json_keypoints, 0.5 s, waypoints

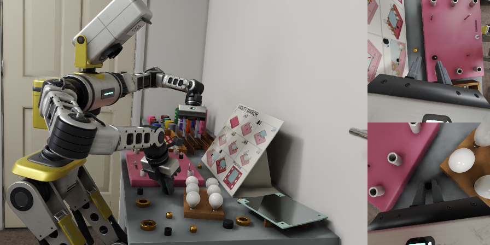R 363 -104 17, 19 44 -88, 92 -40 0, 16. L 370 236 120, 5 -47 -88, -99 -12 0, 36. Base. Camera 573 -1149 430, -16 97 -18, 98 18 8
{"right": {"points": [340.6, -156.8, 123.0, 346.8, -97.2, 17.5, 380.1, -111.7, 17.5]}, "left": {"points": [363.1, 292.6, 225.9, 341.6, 232.6, 120.4, 397.6, 239.1, 120.3]}, "base": [0.0, 0.0, 0.000]}

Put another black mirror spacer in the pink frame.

{"right": {"points": [341.4, -154.7, 161.1, 348.1, -96.0, 55.6, 376.2, -106.9, 55.5]}, "base": [-0.2, 0.0, 0.000]}
